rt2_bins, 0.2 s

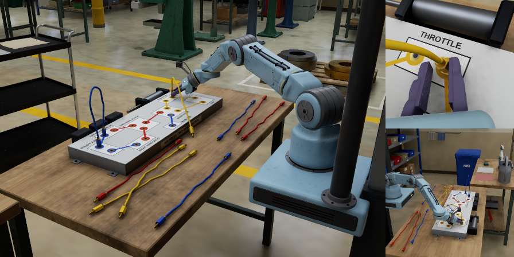R 769 -303 69, 73 42 -54, 50 -86 0, 23. Base. Camera -181 1164 685, 46 -79 -42, -86 -50 1

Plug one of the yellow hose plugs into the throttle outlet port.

0 128 128 128 128 128 128 162 128 128 128
